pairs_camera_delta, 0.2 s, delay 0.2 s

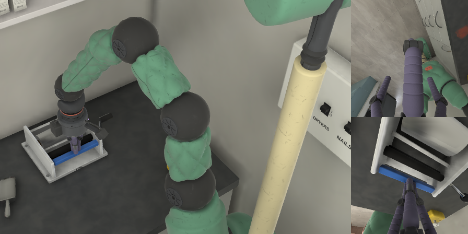R -290 92 1646, -6 70 71, -11 -71 69, 2. L -246 411 978, -6 70 71, -57 -61 55, 102. Camera 1334, 6 -70 -71

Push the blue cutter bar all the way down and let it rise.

R: position x=+0 y=+9 z=+8 grip=-2 | L: position x=+0 y=+0 z=+0
